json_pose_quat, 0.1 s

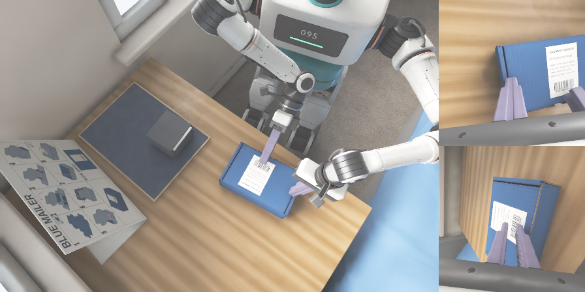R 477 16 97, 74 -5 -67, -66 4 -75, 16. L 536 135 87, 11 -25 -96, -10 -97 24, 0. Base. Camera 778 40 932, -31 -19 -93, -42 91 -5
{"right": {"position": [0.477, 0.016, 0.097], "rotation": [0.279, -0.623, 0.667, -0.299], "gripper": 0.016}, "left": {"position": [0.536, 0.135, 0.087], "rotation": [0.122, 0.990, -0.042, 0.062], "gripper": 0.000}, "base": [0.000, 0.000, 0.000]}

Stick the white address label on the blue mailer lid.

{"right": {"position": [0.481, 0.007, 0.129], "rotation": [0.272, -0.626, 0.670, -0.290]}, "left": {"position": [0.534, 0.153, 0.118], "rotation": [0.118, 0.989, -0.044, 0.075]}}
